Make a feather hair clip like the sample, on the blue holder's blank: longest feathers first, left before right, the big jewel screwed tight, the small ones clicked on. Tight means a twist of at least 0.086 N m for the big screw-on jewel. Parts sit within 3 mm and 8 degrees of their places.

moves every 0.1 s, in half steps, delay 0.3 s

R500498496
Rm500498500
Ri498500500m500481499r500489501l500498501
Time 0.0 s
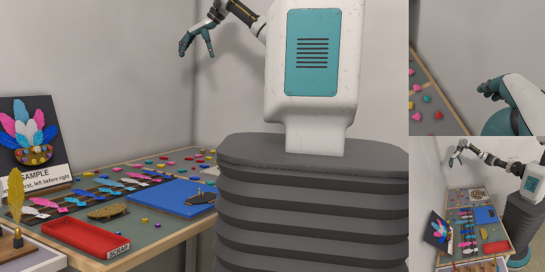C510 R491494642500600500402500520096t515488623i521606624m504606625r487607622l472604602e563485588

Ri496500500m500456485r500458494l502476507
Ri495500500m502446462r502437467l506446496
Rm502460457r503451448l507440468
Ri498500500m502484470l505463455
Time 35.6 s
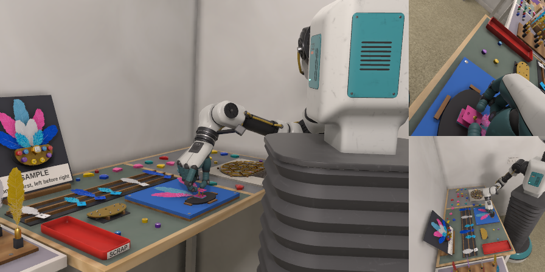C510 R498590525505600500442503418009t517530607i518562608m506545563r490543556l478542551e585554559

R498510499
R499506497
hold
hold
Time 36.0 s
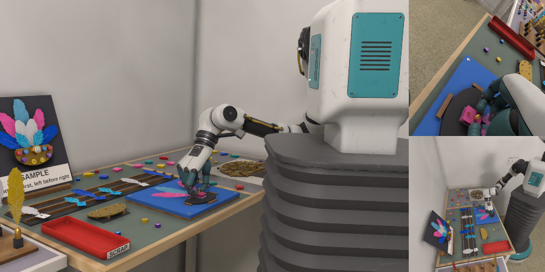C510 R498593525505600500442503418009t518530607i518562608m506545563r490543556l478542551e585555557

hold
R499500497t500503498i501496498
Rt500501500i500499500
Rt500498500i500502500
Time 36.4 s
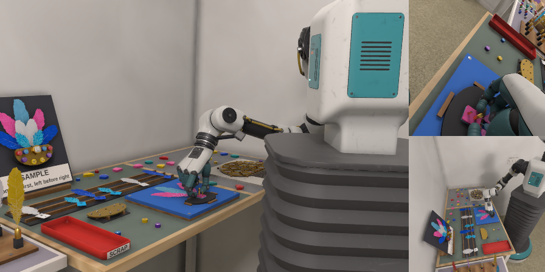C510 R498593525505600500442503418009t518530607i518562608m506545563r490543556l478542551e585555556

R498494499t500495500i500504500
R498480499i499505500
R498462499i499504500m500499505r500499502l500500502
R494450511502506501500m500498507r500498506l501498505
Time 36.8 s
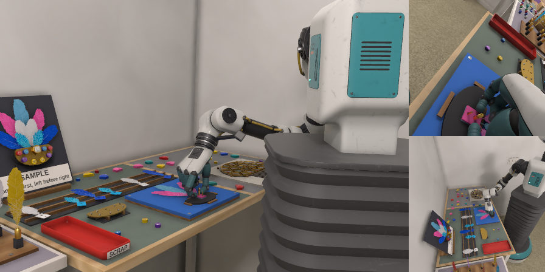C510 R498593525505600500442503418010t517529607i518563608m506545563r490543556l478542551e585555556

R487448527500512500500t500501499m500498507r500498504l501497505
R477468547499522502500m500500506r500497504l501498505
R469490561501532503500m500501504r500498504l500500503
R466504566501538503500m500501503l500500502
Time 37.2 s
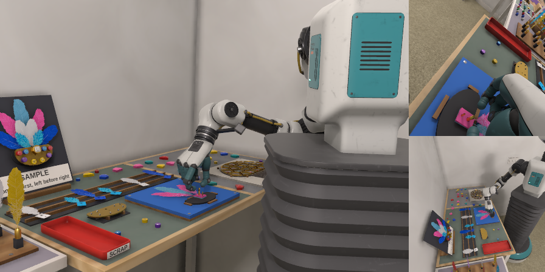C510 R497586527504600501440503420016t518525607i517568608m506543568r490541560l478541554e583547568

R468506567502538501500l500500502
R468506567502536501500r500501502
R466504566501536503500
R466504566501538503500
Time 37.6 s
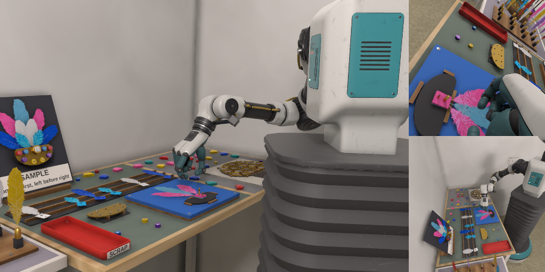C510 R491584540503600499423502436015t518526606i517568608m506544573r490539564l478540558e583532580

R468506567501538503500
R468506567504538502500
R468504567504538502500
R466504566502538501500
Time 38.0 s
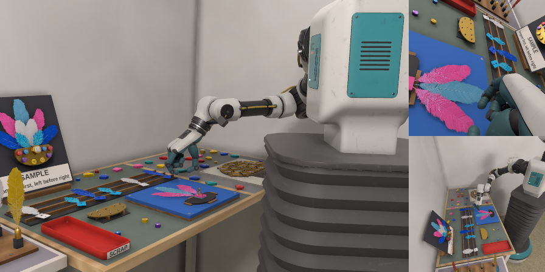C510 R484586554502600499409502458015t518526606i517568608m506544574r490540566l478539560e582527583

R466504566501536503500
R468510562501536503500
R473516558502532501500
R481524538502520501500
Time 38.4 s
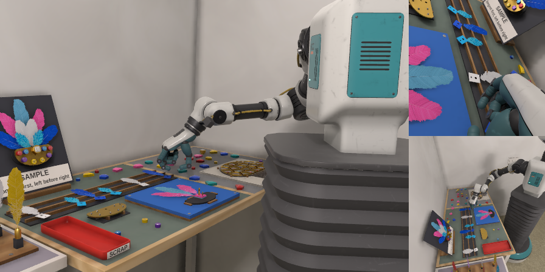C510 R477587569501600499401501484015t518526606i517568608m506544574r490540566l478539560e580532581

R489526519
R497518505
hold
R501498498
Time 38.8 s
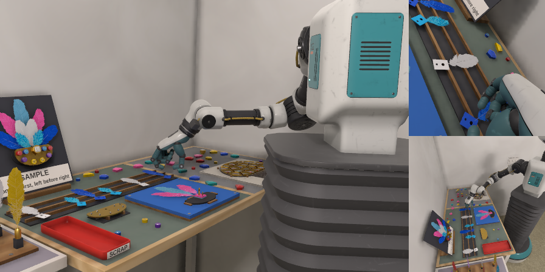C510 R472591579500600499400500503015t518526606i517568608m506544574r490540566l478539560e577539576

hold
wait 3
R501496498
hold
hold
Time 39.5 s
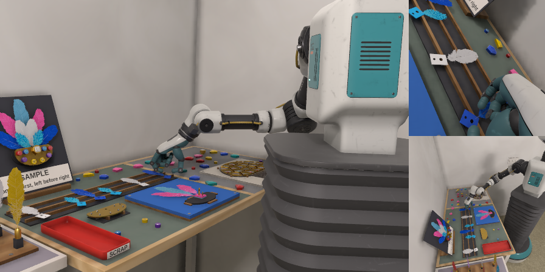C510 R472593580500600500400500503015t518526606i517568608m506544574r490540566l478539560e577540575

hold
R501506498
R502514496
R500516496
R499510497
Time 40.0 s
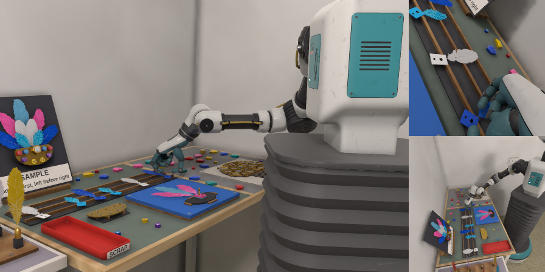C510 R472594580500600500400500503015t518526606i517568608m506544574r490540566l478539560e577540575

R498506499
R500500500
hold
hold
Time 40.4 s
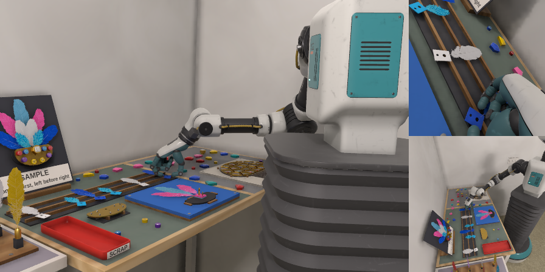C510 R472597580500600500400500503015t518526606i517568608m506544574r490540566l478539560e576543573

hold
Rt500505501i501495500
hold
Rt500504500i500499499
hold
Rt500501500
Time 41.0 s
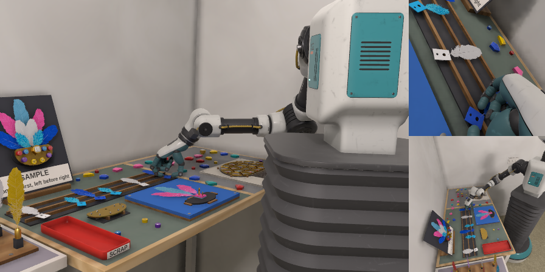C510 R472597580500600500400500503012t518528607i517567609m506544574r490540566l478539560e576543573

Rt500498500i500499500
Rt500499499i501496499m500500499l501500499
Rt500502498i501494498m500500497r500500497l501500497
Rt500504498i501493497
R502498496i501493497m500500497r500500497l501500497
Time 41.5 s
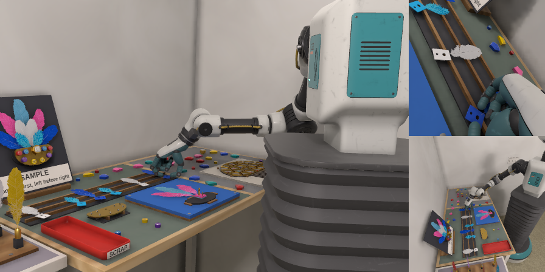C510 R472597580500600500400500503010t518530606i517567608m506544574r490540566l479539559e576543573

Rt500503499i501492497m500500497r500500497l500500498
Ri501493497m500500497r500500497l500500498
Rm500500497r500500497l500500498
Rm500500497r500501497l500501498
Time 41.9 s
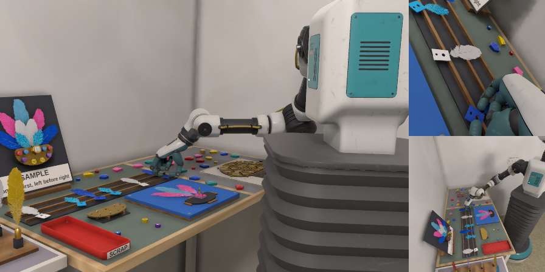C510 R472597580500600500400500503006t518534604i517566608m506544570r490540562l479540556e576543572

Rm500500497l500501498
Rm500500497r500501498l500501498
Rl500501498
Rm500501498r499501499
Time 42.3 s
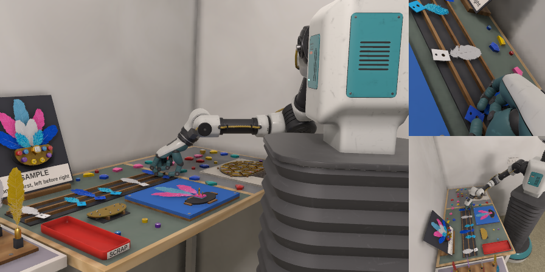C510 R472597580500600500400500503004t518535604i517565608m506544566r490541558l479540553e576543572

Rr499501499l500501499
Rm500501499r500501499
Rr500501499
Rr500502499
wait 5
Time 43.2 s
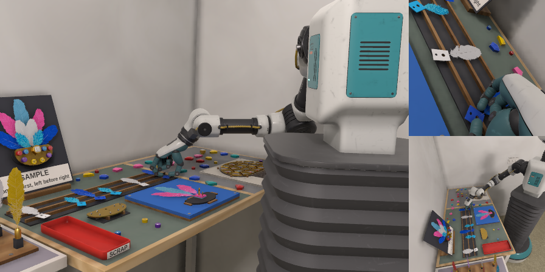C510 R472597580500600500400500503005t518535604i517565608m506545563r490543556l478542551e576543572

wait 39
R505478496
R507458492
R509446475502490501500t501502500i501494498
R514452453500480500500t501503500i501496500
R520468435500470500500t500501503i500498503m500498512r500497510l501497509
R524484424498464499500t500501503i500498503
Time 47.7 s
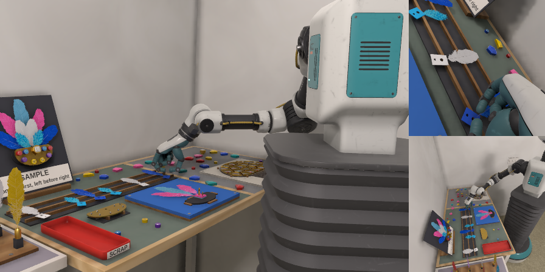C510 R473590578500600500400500501001t518536604i519559605m506545563r490543556l478542551e578538577

R528492420498460499500t499501502i500497502r500498508
R532492417498460499500t499503500i500495500
R535492416498460499500t499504500i500495500
R535492419498460499500t500504500
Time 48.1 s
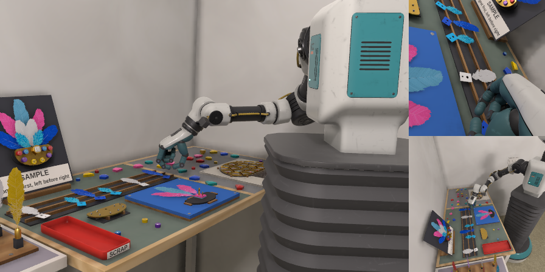C510 R478586563500600500403500477000t518538607i519555608m506543574r490540565l479539559e581533580

R537492420498460499500t500501499i500498499
R539492421498460499500t501503498i501496498m500501498r500500498l500500498
R541494425498458499500m500500497r500500497l500500497
R542494427500458500500m500500497r500500497
